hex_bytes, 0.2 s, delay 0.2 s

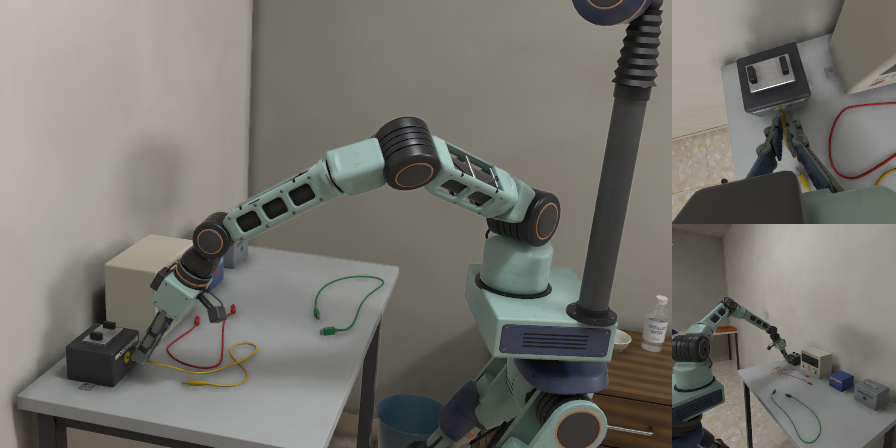R -311 671 1236, -48 87 11, 22 0 98, 8. Base. Camera 727, 2 31 95, 100 -6 0

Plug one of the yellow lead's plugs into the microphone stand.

81A808816800800800FFF800800800
